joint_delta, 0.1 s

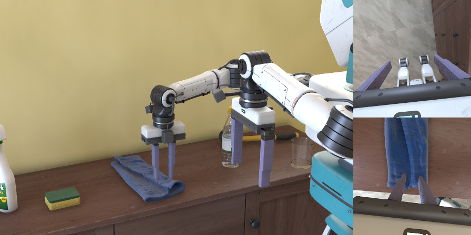R joints 85 76 -89 96 -92 86 -72, 433 -456 60, 0 0 -100, -100 -2 0, 36. L joints 110 11 -81 94 -69 100 -93, 373 -13 257, 0 0 -100, 0 -100 0, 128. Torso joints 320. Camera 990 1088 835, -34 -88 -34, -93 36 0

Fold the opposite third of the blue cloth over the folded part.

R496501499499499495488500
